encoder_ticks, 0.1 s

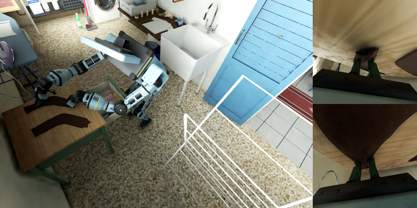R joints 94 25 -32 60 31 -67 16, 798 -341 727, 64 -4 -76, 5 100 0, 21. L joints 92 -10 -50 69 43 -71 -9, 611 -180 727, 28 -58 -76, 90 44 0, 21. Torso joints 236. Base. Camera 742 760 1806, -48 -34 -81, -68 73 10
3118,2334,1686,2735,2397,1289,2229,21,3090,1935,1482,2831,2536,1242,1942,21,236,0,0,2048

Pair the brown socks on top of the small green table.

3120,2330,1685,2723,2400,1289,2225,18,3089,1934,1480,2823,2536,1242,1941,21,236,0,0,2048
